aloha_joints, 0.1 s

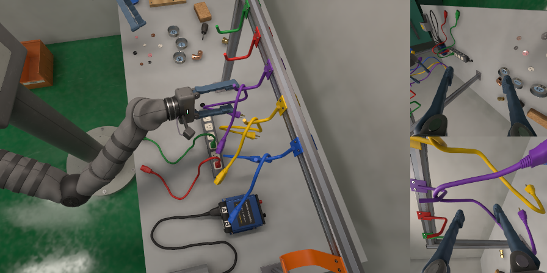R joints 49 21 -34 94 25 -55 -66, 798 -123 330, 96 24 -14, -4 -37 -93, 75. L joints 61 83 -60 126 -98 56 -148, 489 265 232, 44 -56 -71, 1 79 -62, 124. Camera 685 -451 910, 5 34 -94, 100 -6 3
[1.056, 1.446, -1.045, 2.193, -1.713, 0.986, -2.582, 1.00, 0.852, 0.358, -0.589, 1.633, 0.440, -0.962, -1.150, 0.61]

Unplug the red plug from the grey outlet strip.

[1.057, 1.446, -1.045, 2.193, -1.714, 0.987, -2.581, 1.00, 0.744, 0.435, -0.549, 1.870, 0.472, -1.092, -1.079, 0.61]
